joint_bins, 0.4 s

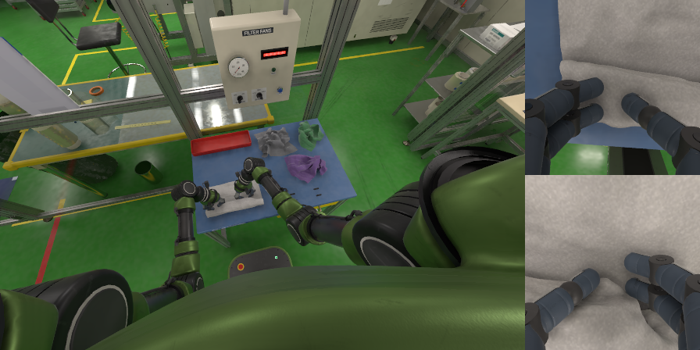R joints -19 12 70 42 -87 89, 459 -9 822, -10 0 -99, 31 -95 -3, 20, tips 0 -19 146, 12 18 146, -12 17 146. L joints 0 -5 96 40 -91 91, 430 150 857, 0 1 -100, 0 -100 -1, 14, tips 0 16 146, 12 -16 147, -12 -14 146. Torso joints 747. Base. Camera 95 -14 1734, 45 -11 -88, -23 -97 0

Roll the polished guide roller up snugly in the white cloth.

128 128 128 128 128 128 40 128 128 128 128 128 128 128 128 128 128 129 127 128 128 128 30 128 128 128 128 128 128 128 128 128 128 128 128 128
